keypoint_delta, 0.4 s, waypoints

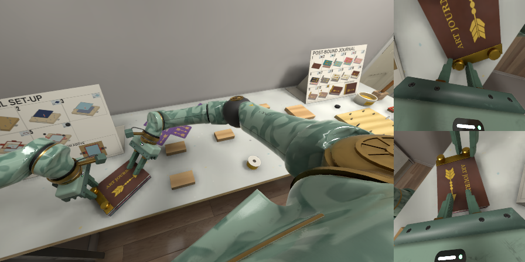R -243 497 264, -48 63 -61, -79 0 61, 30. L -356 492 181, -1 100 0, 32 1 -95, 32. Base. Head -34 47. Camera 539, 0 73 68, 100 0 0

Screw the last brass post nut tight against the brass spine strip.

R500510498503504503503505503 L499500501529501525471501477 B500500500
